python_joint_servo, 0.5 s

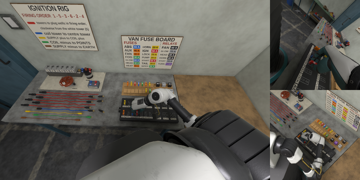R joints -14 31 108 -117 69 121, 303 -163 62, 1 4 -100, 47 88 4, 7, tips 14 36 124, 24 57 125, 5 57 126, -10 43 56, -22 41 51. Torso joints 448. Base. Head -25 55. Camera 55 -35 720, 52 -24 -82, -42 -91 0
arm.servo_j([-0.236, 0.537, 1.877, -2.045, 1.211, 2.114])
arm.gripper.move(0.007)
arm.move_thumb(0.014, 0.036, 0.124)
arm.move_index(0.024, 0.057, 0.125)
arm.move_middle(0.005, 0.057, 0.126)
arm.move_ring(-0.010, 0.043, 0.056)
arm.move_little(-0.022, 0.041, 0.051)
torso.move(0.448)
base.move(0.000, 0.000, 0.000)
head.move(-0.437, 0.961)

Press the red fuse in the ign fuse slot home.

arm.servo_j([-0.221, 0.560, 1.923, -2.055, 1.248, 2.176])
arm.gripper.move(0.013)
arm.move_thumb(0.014, 0.032, 0.124)
arm.move_index(0.024, 0.060, 0.125)
arm.move_middle(0.005, 0.062, 0.125)
arm.move_ring(-0.010, 0.042, 0.058)
arm.move_little(-0.022, 0.040, 0.053)
